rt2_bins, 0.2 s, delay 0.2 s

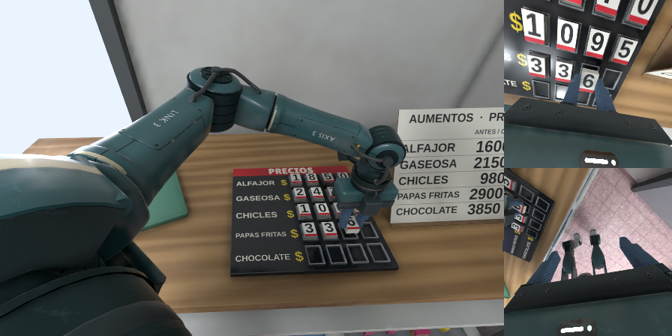R 396 -129 273, 0 0 -100, 0 -100 0, 110. L 508 104 54, 1 -1 -100, 68 -74 1, 27. Base. Head 40 40. Camera 94 55 508, 59 49 -64, 64 -77 0

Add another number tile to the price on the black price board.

0 128 128 128 128 128 128 0 128 128 122 128 128 128 255 128 128 128 128 128
